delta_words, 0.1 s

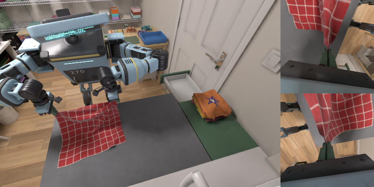R -483 611 426, -2 99 11, 21 11 -97, 2. L -134 591 504, 12 98 14, -20 -12 97, 3. Base. Camera 1553, 0 73 69, 100 0 0

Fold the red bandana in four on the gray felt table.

R left 3 up 7 away 17 tipaway 4 tipleft 1 close 2 L left 3 away 17 tipaway 4 ccw 1 tipleft 1 open 2 B500500500
